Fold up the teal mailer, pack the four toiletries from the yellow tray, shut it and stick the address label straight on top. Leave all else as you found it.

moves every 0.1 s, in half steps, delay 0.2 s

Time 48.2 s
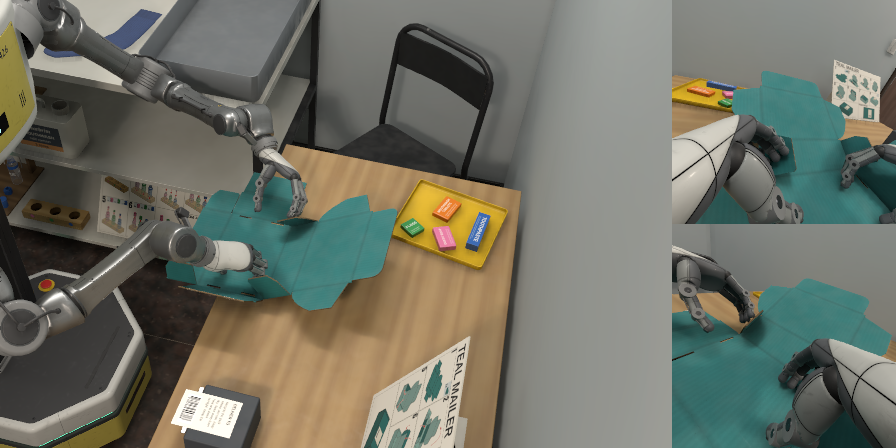C546 R462840540503594534600494507055t513515634i525586636m506587635r489587631e366801464 L481829581476560424404498528066t512490634i525408635m507408635r488407631e395803675

L456498578489496512500
L429498573488494508500
L417500566486492505500
L410508559487494499500
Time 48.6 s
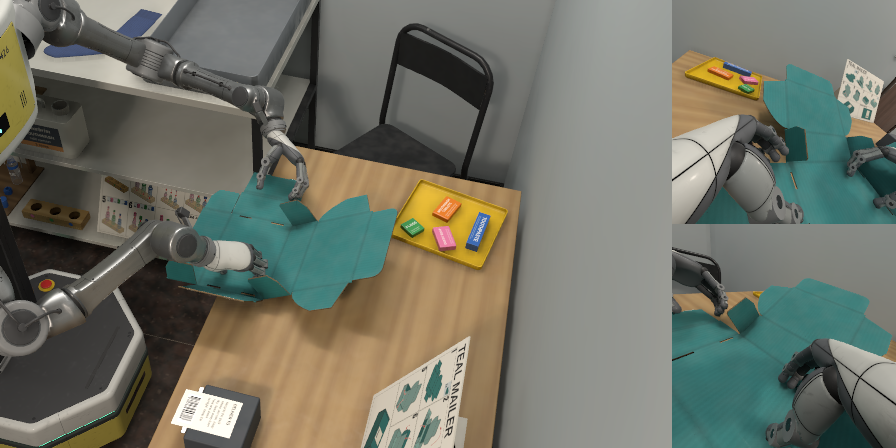C546 R462840540503594534600494507055t513515634i525586636m506587635r489587631e366801464 L477830599469551420405487529066t512490634i525408635m507408635r488407631e386800687

L406518554488496493500
L402524552489496491500
L404528548489496491500
L418538539489498491500
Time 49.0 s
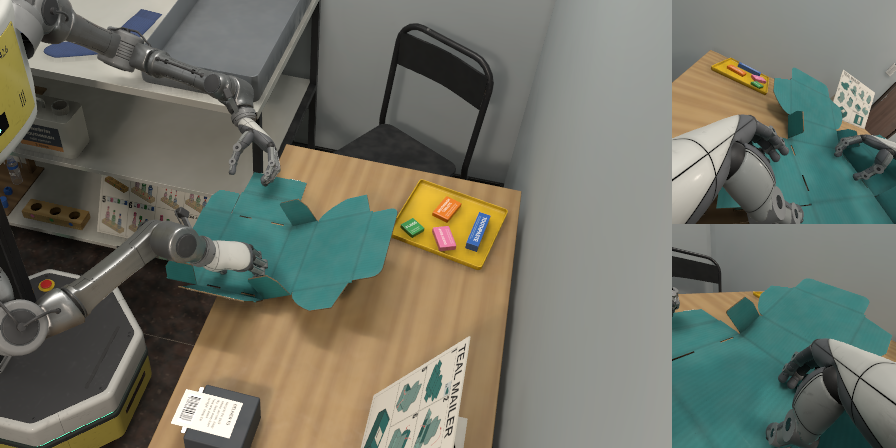C546 R462840540503594534600494507055t513515634i525586636m506587635r489587631e366800464 L458832611474545415404492525066t512490634i525408635m507408635r488407631e362801697

L436550527490498492500
L463564510491500497500
L487568495
L495552475497502502500
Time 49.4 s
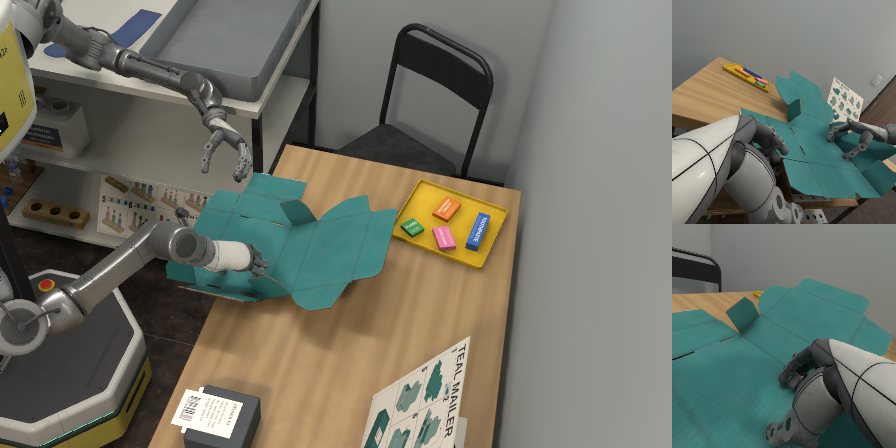C546 R462840540503594534600494507055t513516634i525586636m506587635r489587631e366800464 L442841618479540411403500523066t512490634i525408635m507408635r488407631e346806695

L492530460
Rr500502501 L488506455
L487486456503500501500
L490462468506500498500
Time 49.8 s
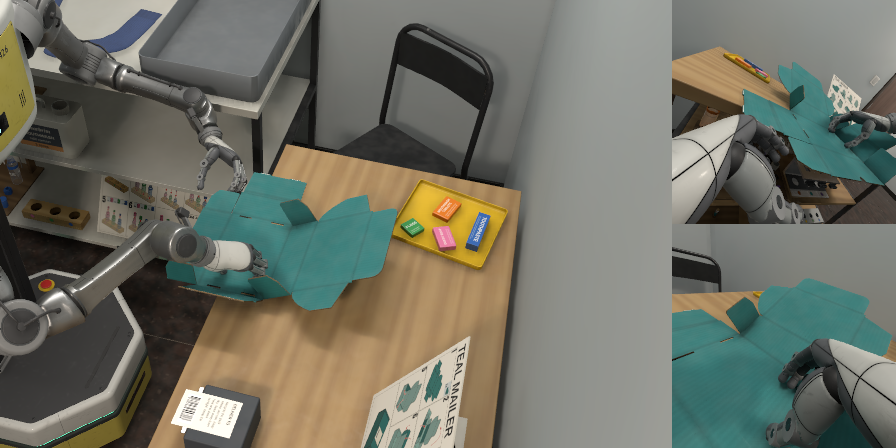C546 R462840540503594534600494507055t513515634i525586636m506587635r489587631e366800464 L440850613478537410403500524066t512490634i525408635m507408635r488407631e346811689

L495444479508500497500
L495438475512502497500e506482520
Rr500502500 L493442461515504494500e508492509
L488452447519504492500i500501501e510506490
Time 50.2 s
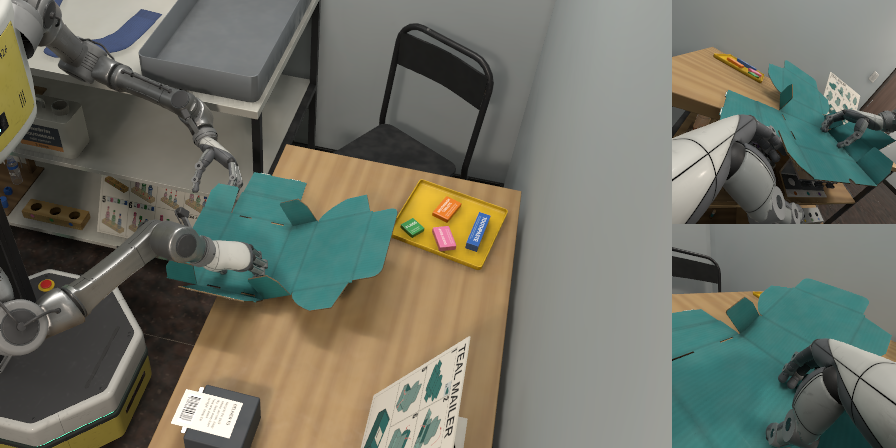C546 R462840540504594534600494507055t513515634i525586636m506587635r489587632e366800465 L439842607478542412403500524066t512490634i525408635m507408635r488407631e346807693

L487464439519504489500
L485478432517502489500
L484490431513500491500
L484500434510500490500
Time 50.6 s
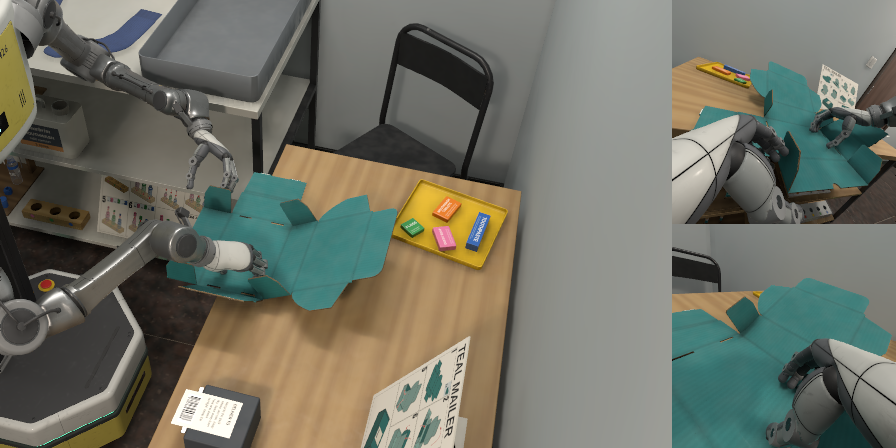C546 R462840540503594534600494507055t513515634i525586636m506587635r489587631e366800465 L436833596479555419404502527065t512490634i525409636m507408635r488407631e348811688

L484510441509500489500i500499500
L487520449506500491500
L491524458504500492500
L495518475
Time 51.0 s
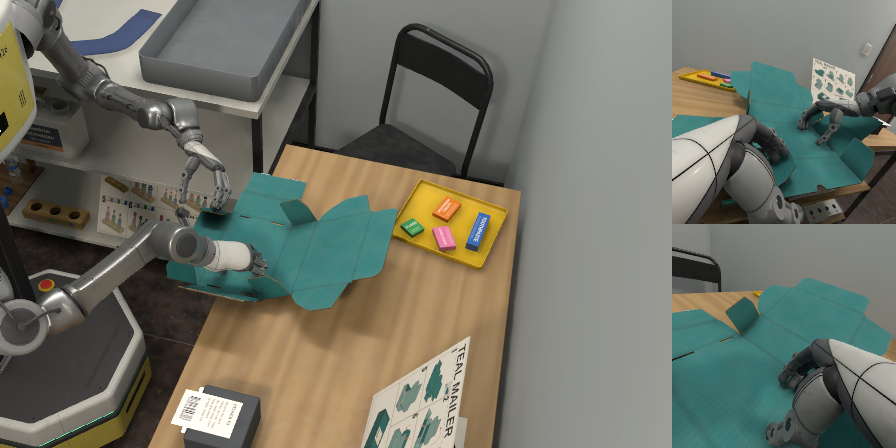C546 R462840540503594534600494507055t513516634i525586636m506587635r489587631e366800465 L434834583483562424404507527065t512490634i525408636m507408635r488407631e345819676

Rr499501501 L498504497
L505482525496500505500
L512466553492500510500r500501500
Rt500499500 L518476573489500512500
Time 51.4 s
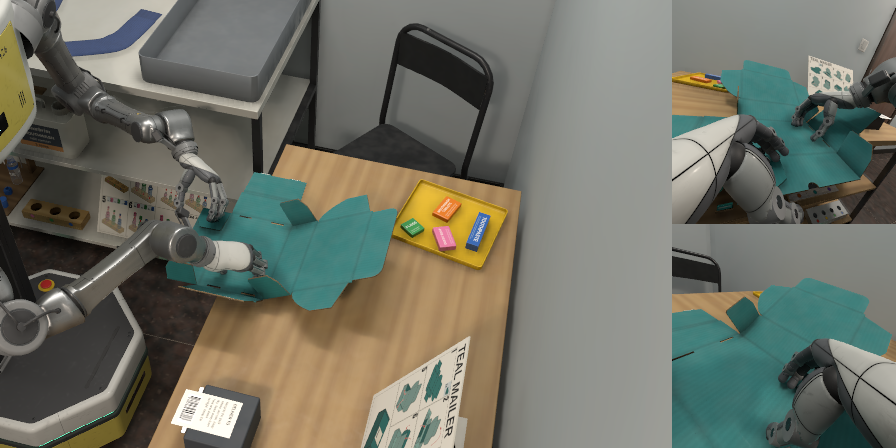C546 R462840540503594534600494507055t513516634i525586636m506587635r489587631e366800465 L433836579484564424404509527066t512490634i525408636m507408635r489407631e345819675

L520496583485498513500e507452575
L525508587483494511500e499452566
L529508589485490510500
L536502589488482508500
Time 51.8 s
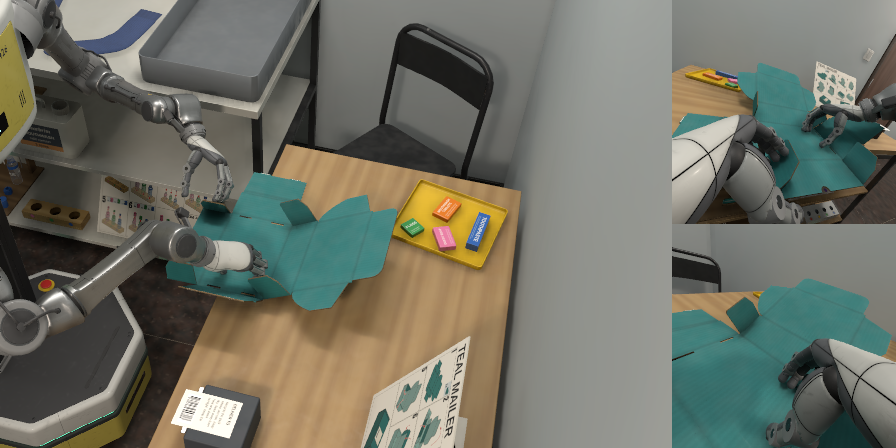C546 R462840540504594534600494507056t513515634i525586636m506587635r489587631e366800465 L436833595480554418403503525066t512490634i525408636m507408635r489408631e347809690

L537500586491476504500
L517522568489474502500
L495548547487474502500
Rt500500501 L491540523488482501500
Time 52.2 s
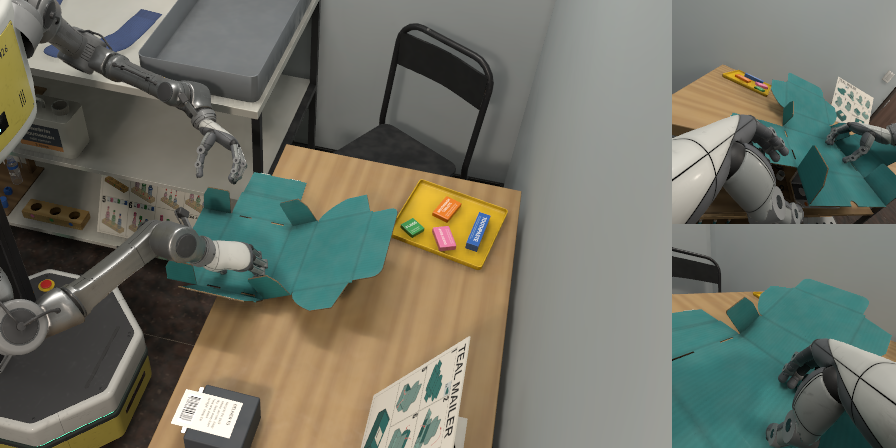C546 R462840540504594534600493507056t513515634i525586636m506587635r489587631e366800465 L444833614490546412401500511066t512490634i525408636m507408635r489408631e342804697

Rr500502500 L495516506
hold
hold
hold
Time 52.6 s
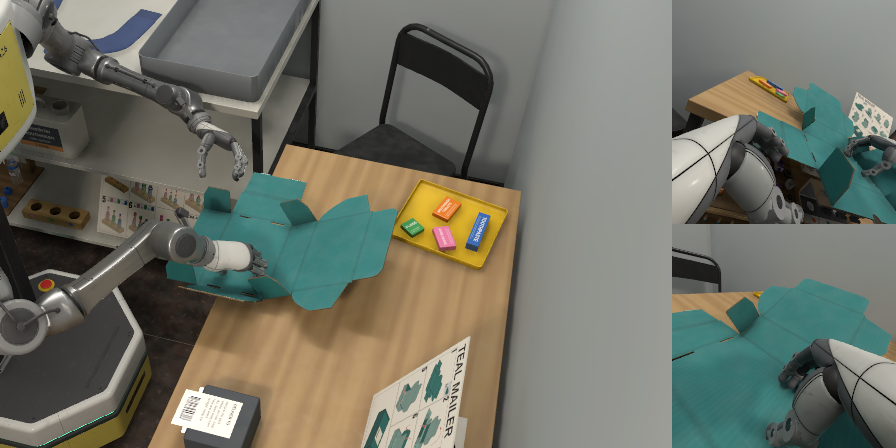C546 R462840540503594534600494507055t513515634i525586636m506587635r489587631e366800464 L443839618499540408400500501066t512490634i525408636m507408635r489408631e337806695

hold
L497532492493496500500
L498566487486494500500
Rt500499500 L502576484481494501500
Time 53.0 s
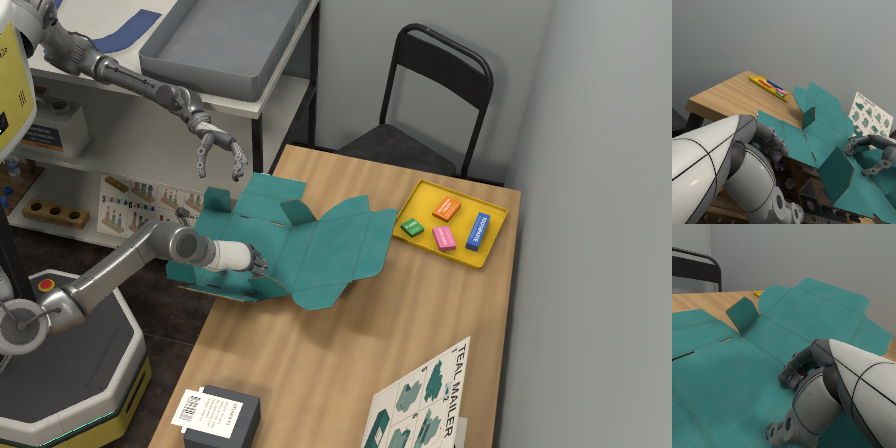C546 R462840540503594534600494507055t513516634i525586636m506587635r489587631e366800464 L442842618500538408400500500066t512490634i525408636m507408635r489408631e336807694

Rr499501501 L510564479483494500500
L526538470
L542510462498498501500
L545488455
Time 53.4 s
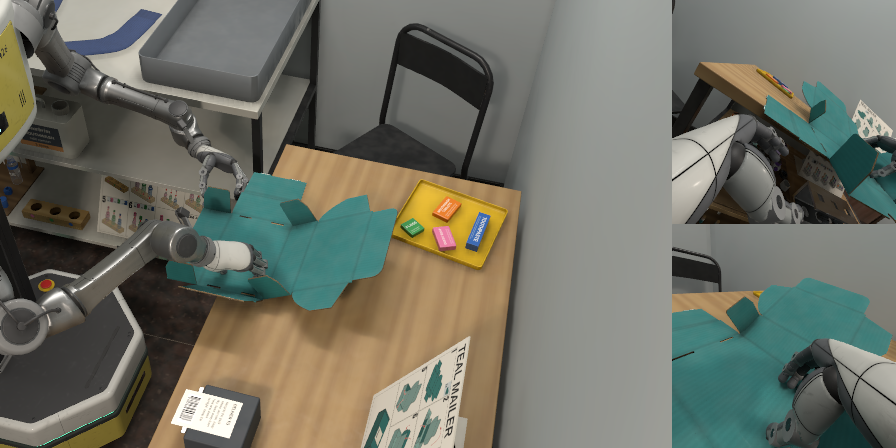C546 R462840540503594534600494507055t513515634i525586636m506587635r489587631e366800465 L445854613504527404400500496066t512490634i525408636m507408635r489408631e338815682

L535472455
L517458469
L504446481i500500499
L496442483507500500500e494496509
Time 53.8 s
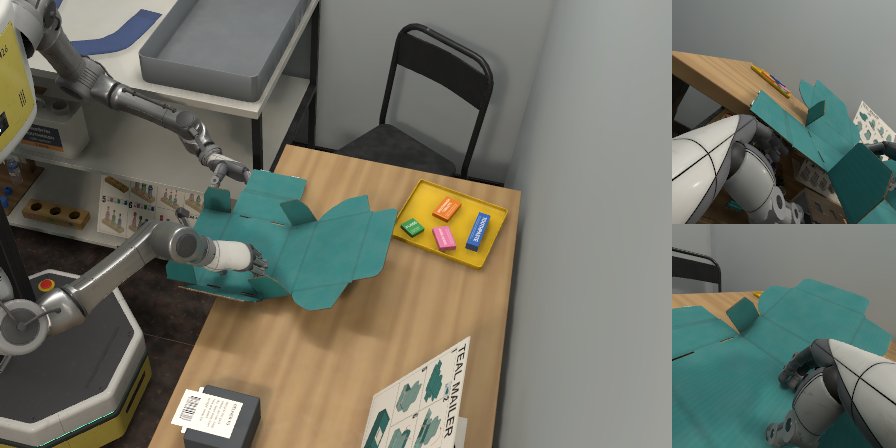C546 R462840540504594534600494507056t513515634i525586636m506587635r489587631e366800465 L453850605504527404400500496066t512490634i525408636m507408635r489408631e346815682

L494442477513500498500e483512485
L493444468513500498500i501500500e479524461
L490448461512500499500
Rr500502501 L486460451i502500500
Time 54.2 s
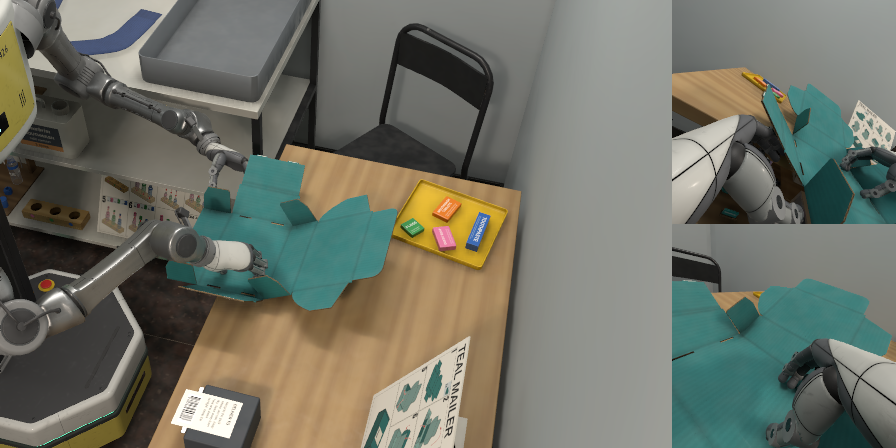C546 R462840540504594534600494507055t513515634i525586636m506587635r488587631e366800464 L452838600504535406400500496066t512490634i524408635m507408635r489408631e343817680

L485474445
L485488442
L487498449500500500500
L495500479
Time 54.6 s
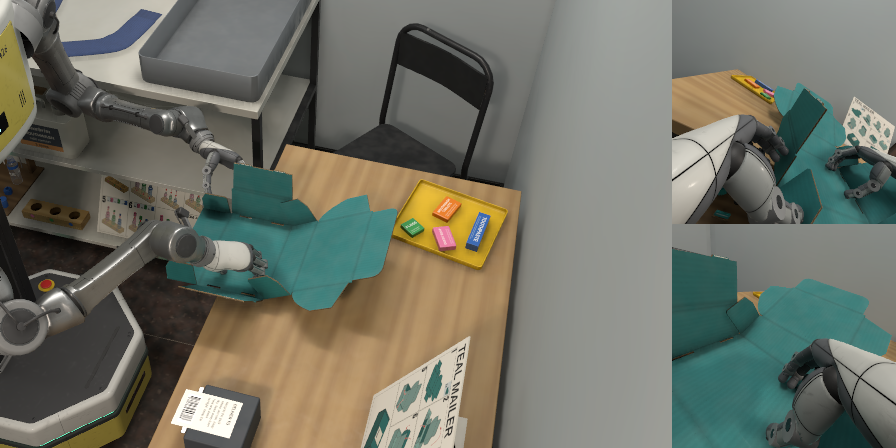C546 R462840540504594534600493507055t513515634i525586636m506587635r489587632e366800465 L449832590504537407400500496066t512490634i525407635m507408635r489408631e340822668

L503500515i501501501
L509502549
Rr499502500 L507504568
L491500569506504498500i499501500
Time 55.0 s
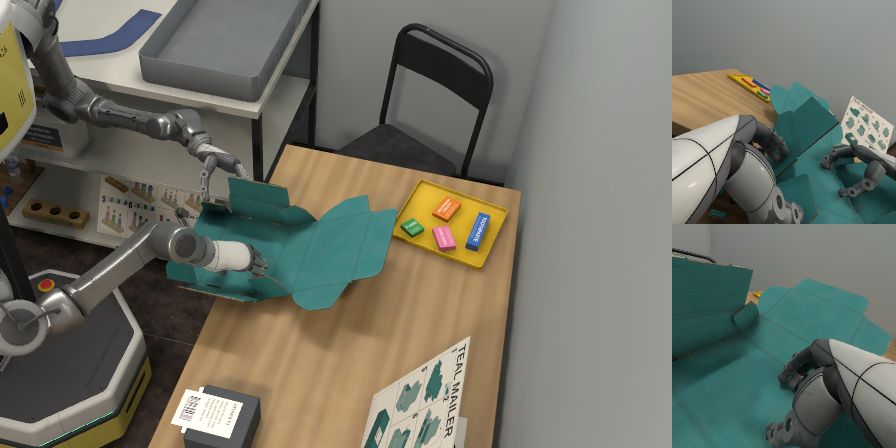C546 R462840540504594534600493507055t513515634i525586636m506587635r489587632e366800465 L449832592504537407400500495066t512490634i526407636m507408635r489408631e340822670

Rt500500501 L470492562514508493500
L453474541521514488500
L447460522525518488500
L460452498526520485500
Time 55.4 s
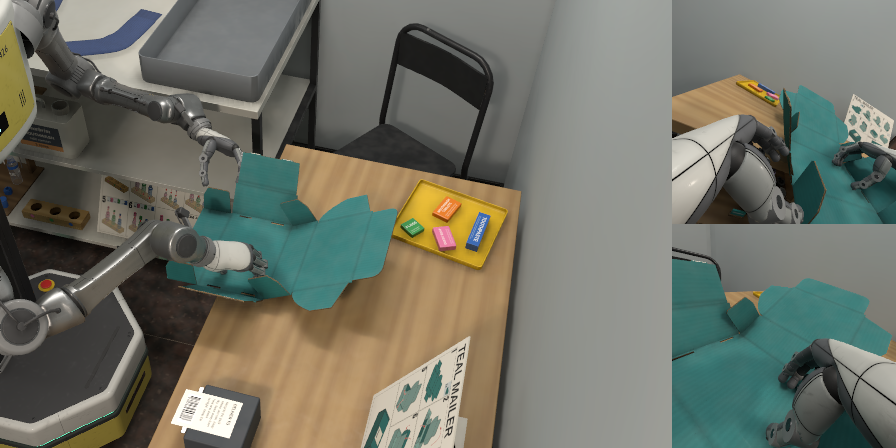C546 R462840540503594534600494507055t513516634i525586636m506587635r489587631e366800464 L444830605501546411400505501066t512490634i525408636m507408635r489408631e337813686

L479452476526522482500t500501500i500499500m500499501r500499500
Rt500498500 L489458452524520479500
L488468433520518477500t500502500i500498500m500498500r500498500
L480488414515512475500t500502500i500497500r500497500
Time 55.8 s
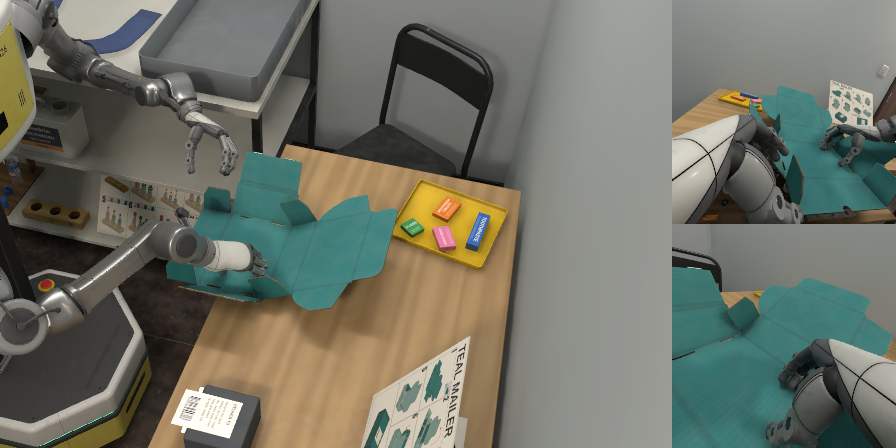C546 R462840540503594534600494507055t513516634i525586636m506587635r489587631e366800464 L438821601496563422403516518067t512491634i525408636m507407636r489407631e341809690

Rr500502501 L473506400509506477500t500502500r500498500
L470516392506502477500t499503500i500497500m500497500r500497500
L473522393506500477500m500498500
L479532401505500479500t499504500i500497500m500496500r500497500
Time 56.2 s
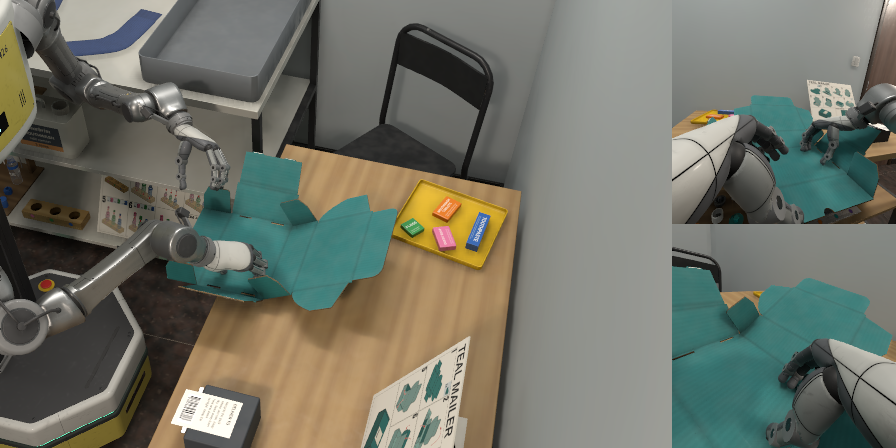C546 R462840540503594534600494507055t513515634i525586636m506587635r489587631e366800465 L433822581503569428408530525071t511493634i525405636m507405635r489404631e340820673

L484540412504500481500t500502500m500498500
L489548420501500480500t500503500i500497500m500497500r500497500
L493550430499498484500e477512441
L497534456499498491500e491506470
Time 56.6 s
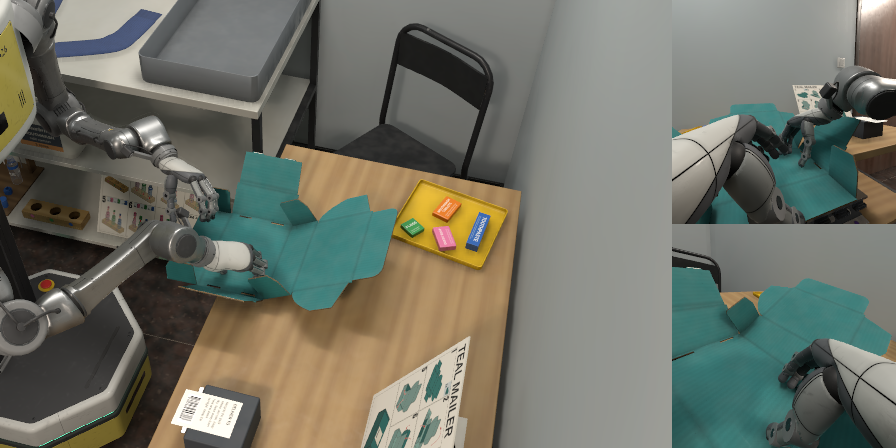C546 R462840540504594534600494507055t513515634i525586636m506587635r489587631e366800465 L430830562514570430414543526078t511496634i525402636m507402635r489401631e333827653

hold
hold
hold
hold
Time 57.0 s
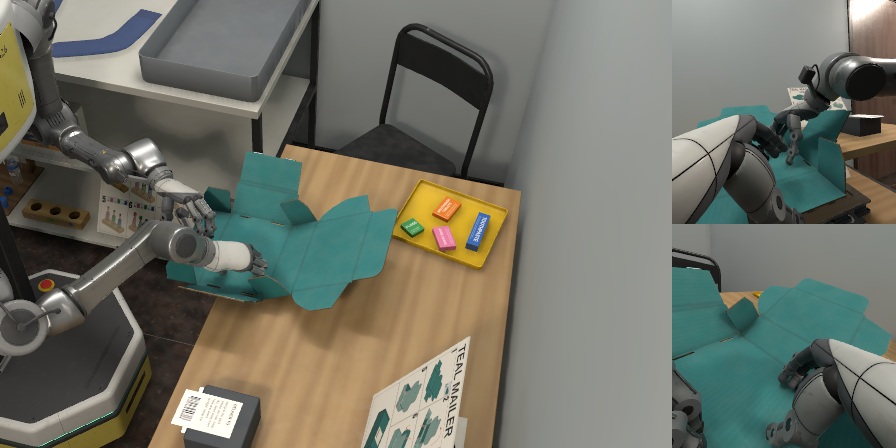C546 R462840540504594534600494507055t513515634i525586636m506587635r489587631e366800465 L430834556518569430416547525080t511497634i525400636m507401635r489400631e332828649

hold
L501502502
Rt500498501r499501500
hold
L501500502
hold
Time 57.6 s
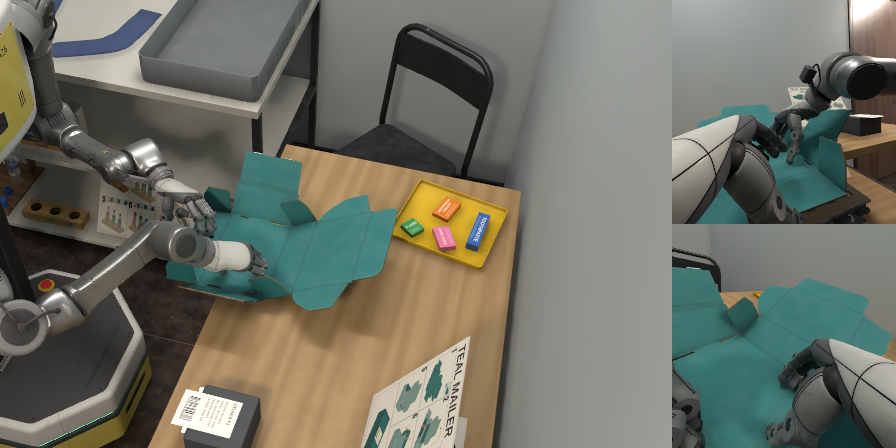C546 R462840540503594534600494507055t513516634i525586636m506587635r489587631e366800465 L430835556518569430415547525080t511497634i525400636m507401635r489400631e332828649

hold
L503526498499500496500
L509548496498500494500
Rt500497500 L521536495498500494500
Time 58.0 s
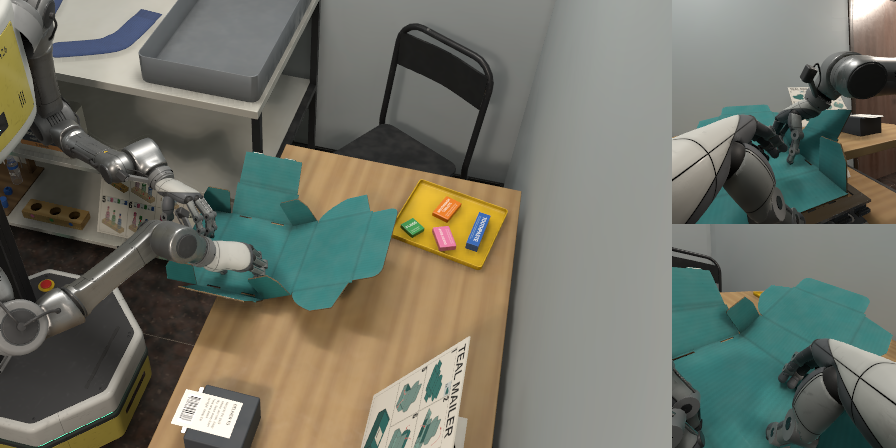C546 R462840540503594534600494507055t513516634i525586636m506587635r489587631e366800464 L431835557518569430416547525080t511497634i525400636m507401635r489400631e332828649

L533512492499500498500
L535494491506498508500
L528482491511498519500
Rr500501501 L522472493515498526500e563502493
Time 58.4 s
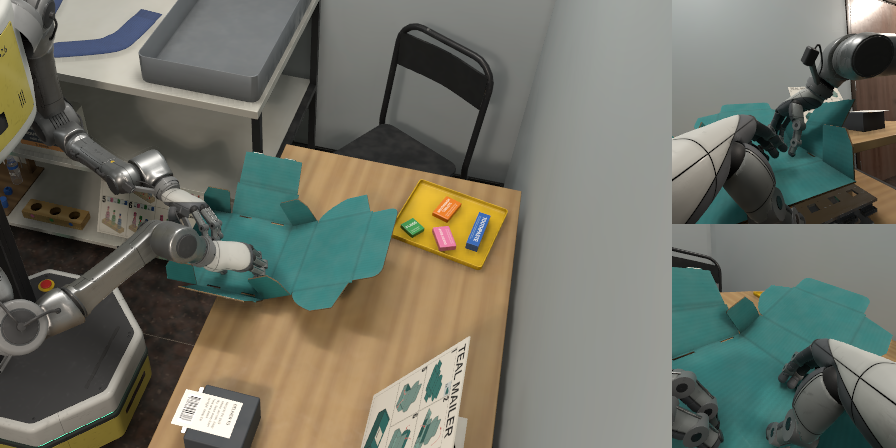C546 R462840540503594534600494507055t513515634i525586636m506587635r489587631e366800465 L436841555519569430417549525081t511498634i525400636m507401635r489400631e337828648

Rr500500501 L522468493520496530500e580500496
L524470493521494531500t501492501
Rt499496500 L528472491520496530500t501490501
L531476489521496531500t502489501e603486481
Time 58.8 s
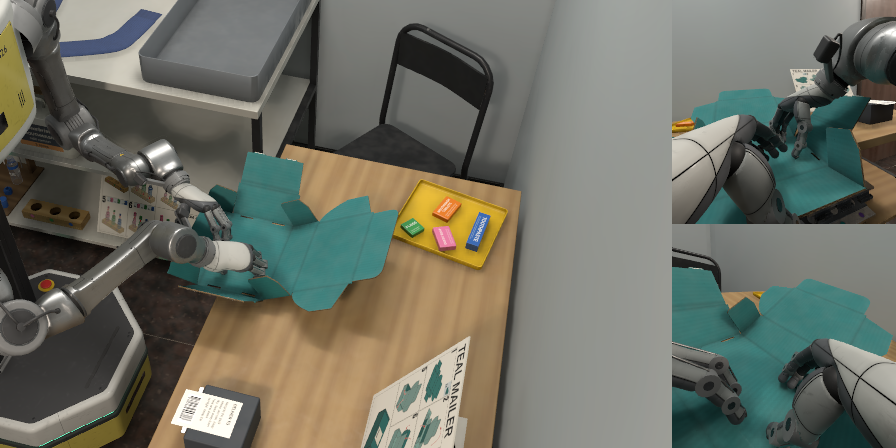C546 R462840540504594534600494507054t513516634i525586636m506587635r488588631e366800465 L440837554506579439408528527088t510505633i525400636m507400635r489400631e351829645

Rr500499501 L533480487521496531500t502488501e617476491
L535486491521498531500t502488501e611472482
L537492490521498531500t502488501e598472467
Rt499495501r500498500 L533498487523498530500t502488501
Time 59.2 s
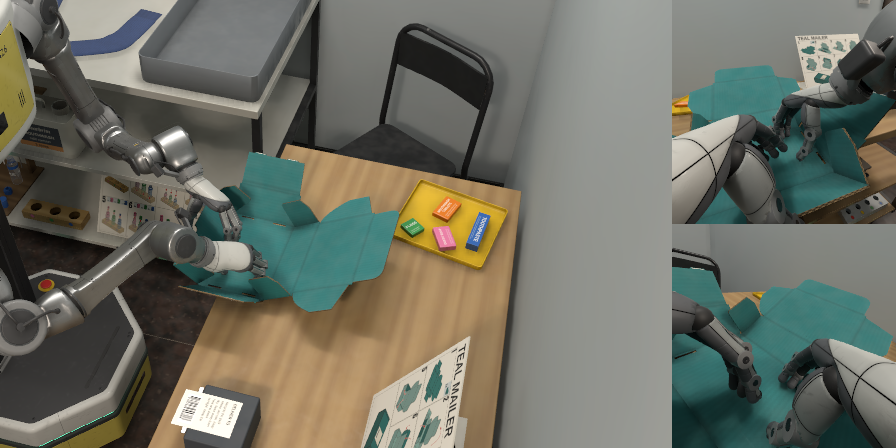C546 R462840539504594534600493507054t513516634i525586636m506587635r488588632e366801465 L445833553488586451404502527085t510502633i525400636m507400635r489400631e372825642

L529500485523500530500
L523502484523502530500t502490501e582462464
Rr501498500 L520506486522500529500e583456480
Rt499495500 L513512491515500519500e556468493
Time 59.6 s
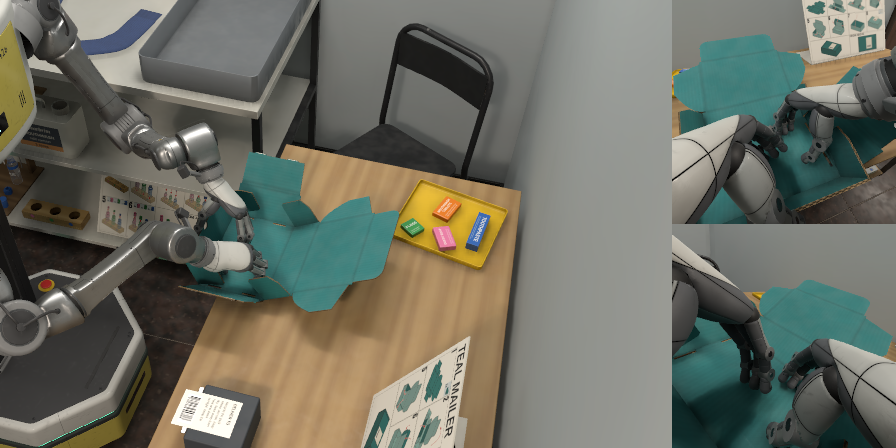C546 R462840539504594534600493507054t513516634i525586636m506587635r488588632e366800465 L450833551468588464406476525080t511496634i525400636m507400635r489400631e390818634

L507518495507500510500t501494501
L500522500
R494514499 L500524500t501495501
R493490493r499498500e498492487 L498522501t501495501
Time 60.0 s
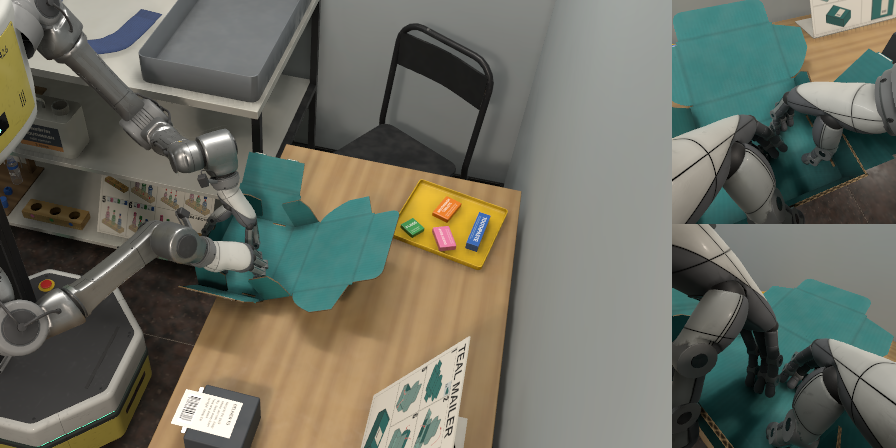C546 R462840539504594534600494507054t513516634i525586636m506587635r489587631e366800465 L452835550457586472410462522078t511495634i525400636m507400635r489400631e397814633

R494462487t499492501i500502500m500501500r499499500e502478474 Lt501496501
R500432483506500501500t499496500m500502500r499502500 Lt500497501r498495501
R506422484509500503500t500500499i500503500m500503500r500504500 Lr497494501
R509424484512502504500t500500499i500504500m500504500r500506500 Lt501497500r497493501
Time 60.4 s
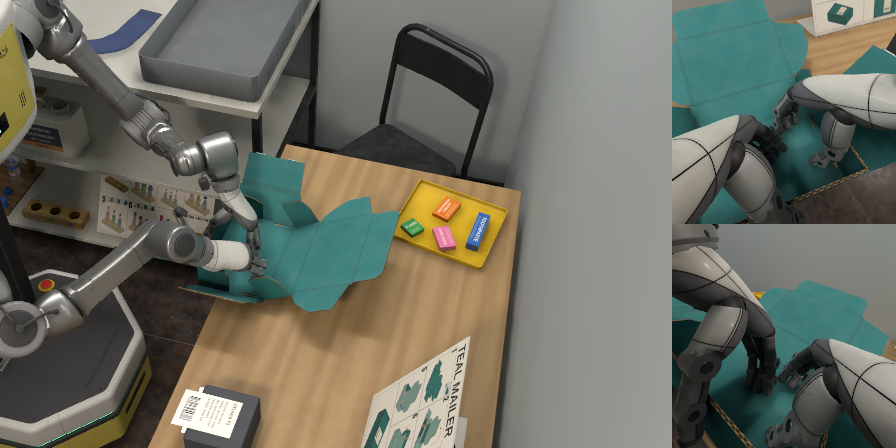C546 R461835538504594535600494507061t512510634i525587636m506587635r488586631e367796460 L453836550459587472409464522079t511496634i525400636m507401635r490404630e397814633

R510428486512502504500r500504500 Lt500499500i500499500r497495501
R512434485512502507500t499496501i500505500m500505500r500505500 Lt500496500i500502500m500502500r498500501
R512434482513502505500t500500501i500501500m500501500r500501500 Lt500492500i499504500m500503500r499501501
R511440473513502505500t500497500i500503500m500504500r500503500 Lt500492500
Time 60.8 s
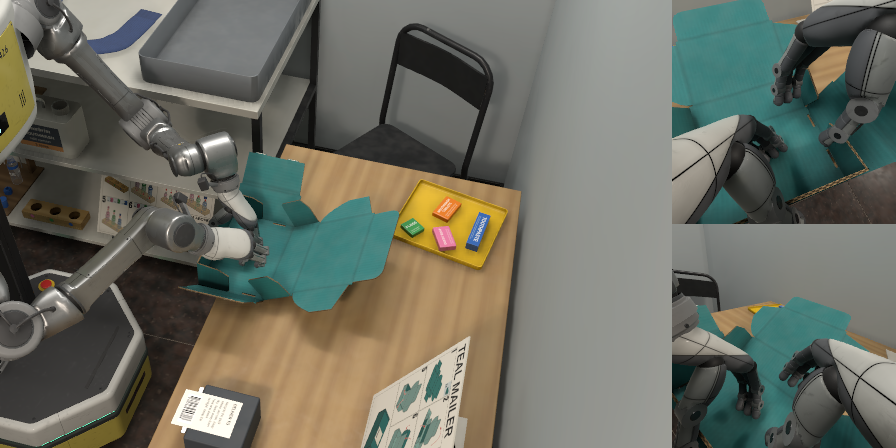C546 R463819534501591542600496505065t512510633i525591636m506591635r488592632e370789455 L453836550460587472409465522080t511497634i525400636m507401635r490404630e396814633

R507452464516502506500m500502500 Lt500496500i500501500m500501500
R503466444518504505500t499495500i500506500m500506500r500506500 Lt499499501i500498500m500499500
R504478427521504505500t500499500i500502500m500501500r500502500 Lt499500501
R500488415521504505500t499496500i500504500m500504500r500504500e464470454 Lt499500500i500498500
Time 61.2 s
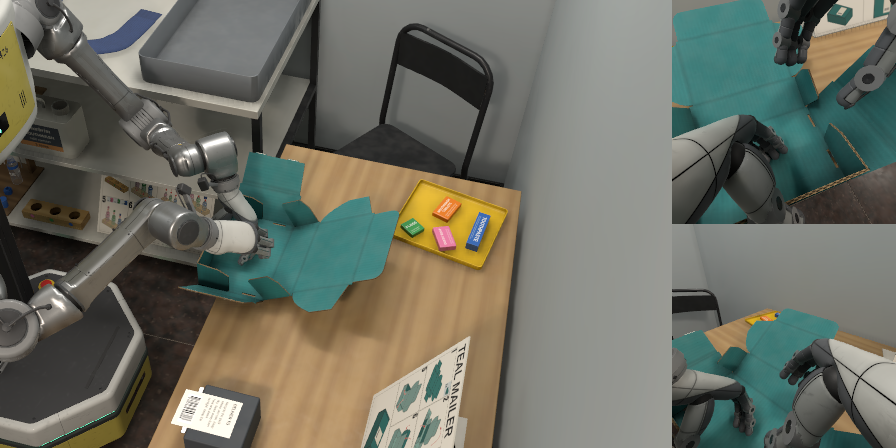C546 R465807528498585552600500503072t511507634i525595636m507595635r488595632e369783449 L453836550460587472409465522075t511495634i525403636m507403635r490404630e396814634

R499494406521504505500t500498500i500502500m500502500 Lt500499500i500498500m500499500
R498498405521504505500t499494500i500505500m500506500r500505500 Lt500497500i500499500
R499502406522504504500t500498500i500501500m500502500r500501500
R503514416522506504500t499496500i500504500m500504500r500504500 Lt500497500
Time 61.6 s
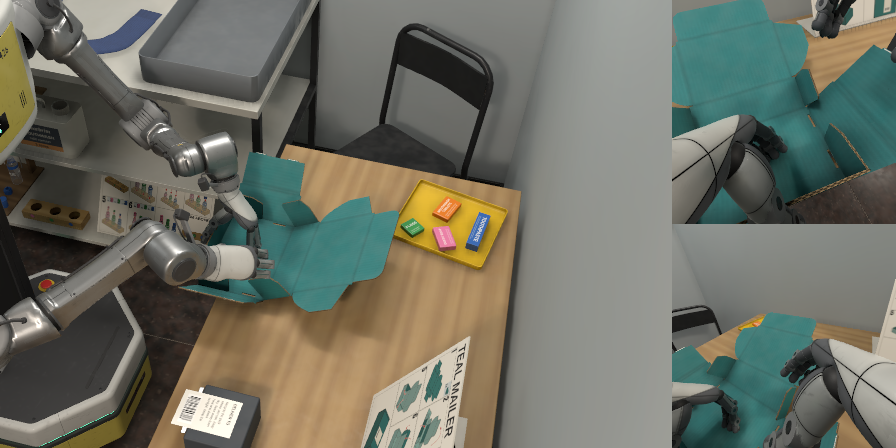C546 R466805510497576565600504501080t511503634i525599636m507599636r488600632e361777439 L453836550460587472409465522081t511499634i525401636m507402635r490405630e396814634

R509530431522506504500 Lt500498500
R517560454519506504500t499495500i500506500m500506500r500506500 Lt500499500i500499500
R524584474519508504500t499493500i500507500m500508500r500508500
R527596486519508504500t499492499i500508499m500508500r500508500
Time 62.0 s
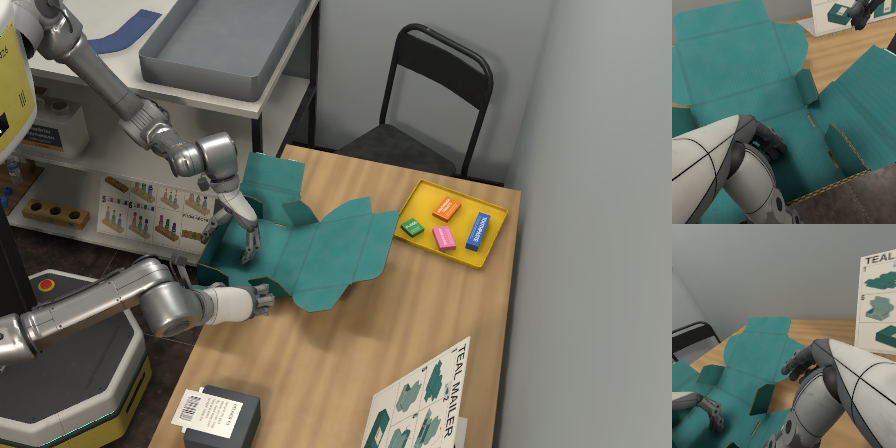C546 R467809493497564577600507498089t510498634i525604636m507604636r488604632e357778438 L453836550460587472409465522081t511498633i525401636m507402635r490405630e396814634

R525592490517508503500t499495499 Lt500499501
R515558497510506500500
Ri500501500
R498500501 Lt500493501i500501500
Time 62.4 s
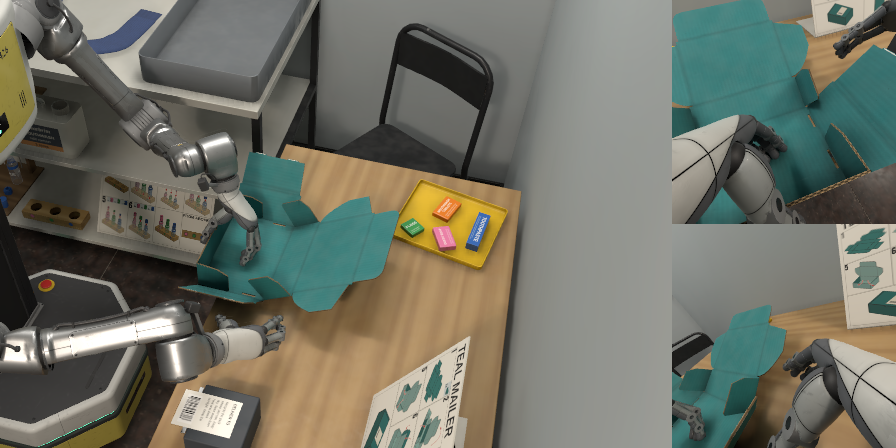C546 R473828490499553585599511494104t509490633i525611635m507612636r488613632e360788447 L453836550460587472409465522083t510500634i525400636m507402635r490405630e396814634

Lt501488501i500504500m500501500
R503502505 Lt501482501i500508501m500503500
R520510518499506503500 Lt501482500i500508500m500504500
R537520533499510503500 Lt500490500i500503500m500502500
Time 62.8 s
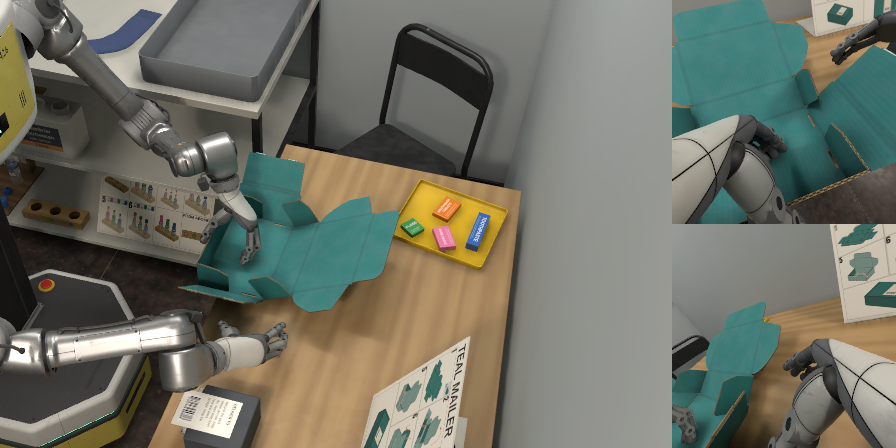C546 R473829490500553585599510493104t509490633i525612635m507612636r488613632e360788447 L453836550460587472409465522078t511497634i525402636m507403635r490404630e396814634

R545524542501510502500 Lt499496500i500497500m500499500
R543522546500508500500 Lt499500500i500495500m500498500
R533514548501500502500 Lt499501500i500495499m500497500
R523502552504494502500 Lt499501500
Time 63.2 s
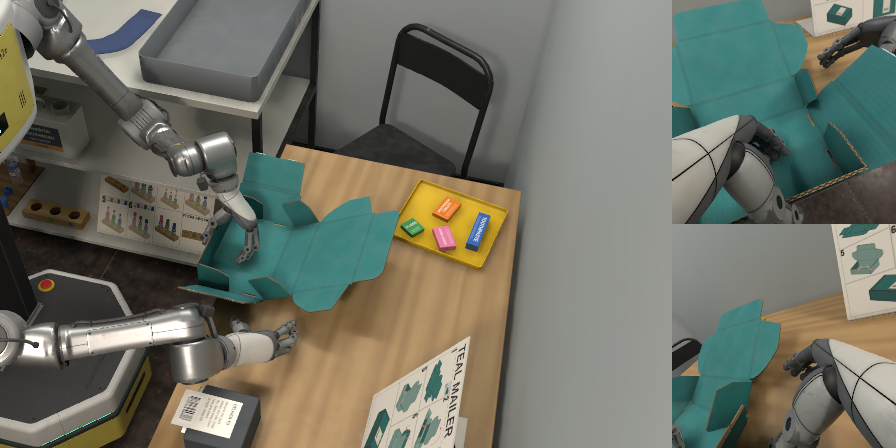C546 R481833497505552585599512488104t509490633i525612635m507612636r488613632e367791454 L453836550460587472409465522072t511493634i525406636m507405635r491405630e396814634

R517496554507490503500 Li500497500
R513496551508488504500 Lt499500500
R509494549510486508500 Li500498500m500498500
R505492547511486509500 Lt500500501
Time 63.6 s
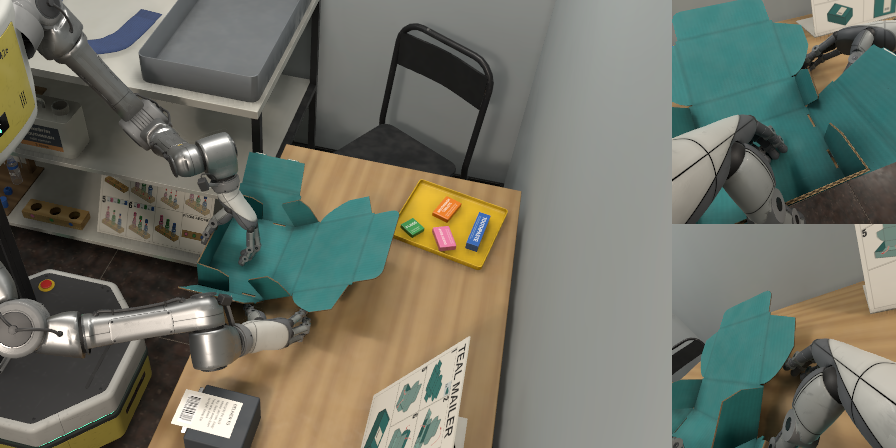C546 R485834508499549587599514493104t509490633i525612635m507612636r488613632e375791461 L453836550460587472409465522079t511497634i525401636m507403635r491406630e396814634

R492490542511488505500
R478490535510490500500t500501500 Lt500499500
R462490523509496496500i500499500e474516486 Lt500496500i500501500m500499500
R454490517510500493500m500499500r500499500 Lt500491500i500503500m499500500
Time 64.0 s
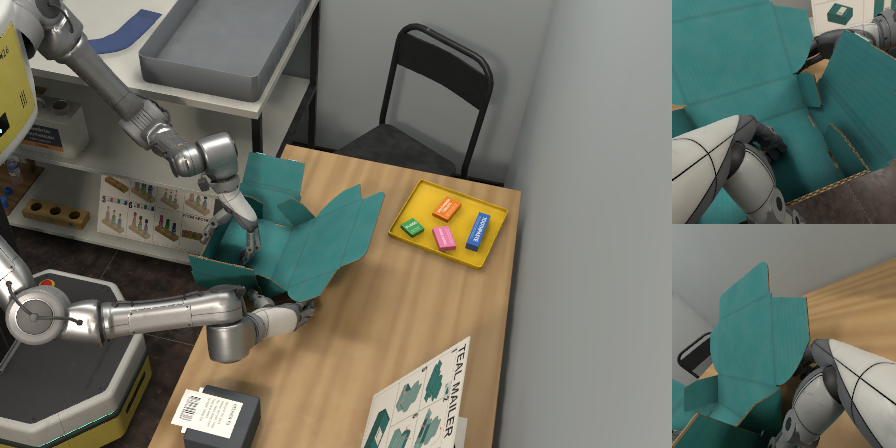C546 R485832517488541590598519504104t509490633i525612635m507612636r488613632e378791466 L453836550460587472409465522083t510500634i525400636m507403635r491406630e396814633

R449492513510502490500t500501501 Lt500490501i500504500
R452490515512502489500 Lt500494501i500502500
R459490514512502489500 Lt500498500i500499500m500499500
R466494514514502488500i500499501 Lt500499500i500498500
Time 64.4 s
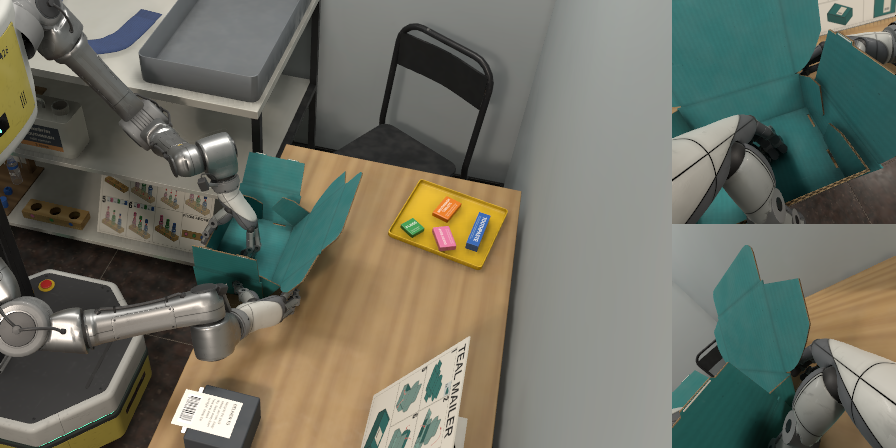C546 R477831520490536593599514506104t509490633i525612635m507612636r488612632e370795462 L453836550460587472409465522077t511496634i525402635m506403635r490406630e396814634

R469494514514504488500 Lt499500500i500498500
R469494514514504488500 Li500498500
R480494509
R492498506503500498500 Lt500499500m500498500
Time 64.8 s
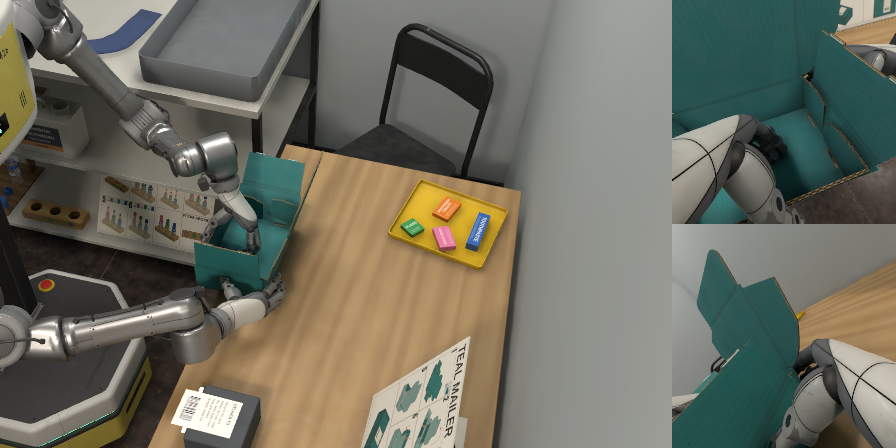C546 R468828523495527596600504504104t509491634i525612635m507612636r488612632e358803462 L453836550460587472409465522079t511498634i525401636m506403635r491406630e396814634

Ri501498501 Lt500499500
hold
hold
Lt500499501
